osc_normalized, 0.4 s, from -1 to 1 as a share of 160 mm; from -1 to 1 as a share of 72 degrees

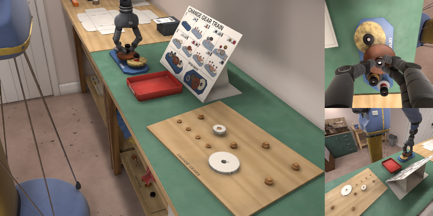R 564 208 941, -1 1 -100, -100 -1 1, 17, tips 0 -21 176, 15 19 177, -15 19 177. Base. Camera 317 -1288 1571, 23 81 -54, 96 -27 1

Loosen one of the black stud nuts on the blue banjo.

[-0.005, 0.009, 0.000, 0.005, -0.003, 0.607, 0.97, 0.000, 0.000, 0.000, 0.000, 0.000, 0.000, 0.000, 0.000, 0.000, 0.000, 0.000, 0.000]
